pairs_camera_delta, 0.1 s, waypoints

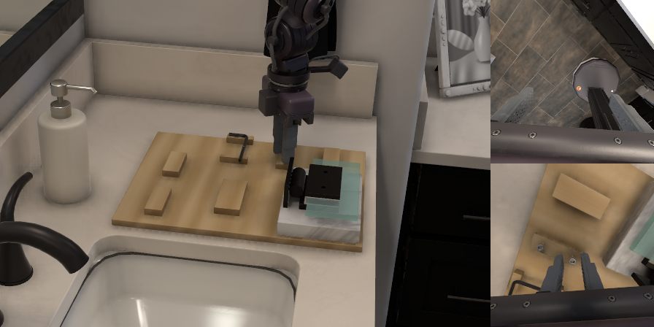R 66 -22 1391, -3 87 49, 37 46 -80, 24. L 397 121 523, -3 87 49, -51 -43 74, 110. Base. Camera 697, 3 -87 -49

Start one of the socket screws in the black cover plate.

R: position x=+1 y=-17 z=-10 rotation rx=+0.1 ry=-0.1 rz=-0.1 grip=-24 | L: rotation rx=+0.0 ry=+0.0 rz=+0.1 | base forward=+0 left=+0 turn_left=+0.0
